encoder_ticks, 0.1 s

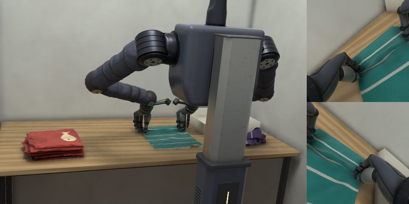R joints 44 36 -77 95 16 -60 71, 543 -125 17, 2 4 -100, 100 3 2, 0, tips 14 40 126, 21 53 126, 4 52 126, -13 47 121, -28 49 110. L joints 56 28 -93 92 18 -61 84, 544 69 17, 2 -4 -100, -100 4 -2, 0, tips 16 -38 126, 22 -51 126, 3 -52 126, -13 -48 121, -28 -48 110. Torso joints 760. Base. Camera -1134 630 610, 91 -32 -24, -32 -95 7
2547,2452,1175,3131,2233,1367,2858,0,14,40,126,21,53,126,4,52,126,-13,47,121,-28,49,110,2680,2369,992,3093,2256,1352,3002,0,16,-38,126,22,-51,126,3,-52,126,-13,-48,121,-28,-48,110,760,0,0,2048

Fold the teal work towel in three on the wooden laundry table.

2540,2465,1181,3165,2211,1356,2873,0,16,57,120,20,42,123,4,47,124,-13,47,121,-28,49,110,2677,2382,996,3129,2232,1334,3017,0,16,-57,119,20,-41,122,4,-48,124,-13,-48,122,-28,-48,110,760,0,0,2048
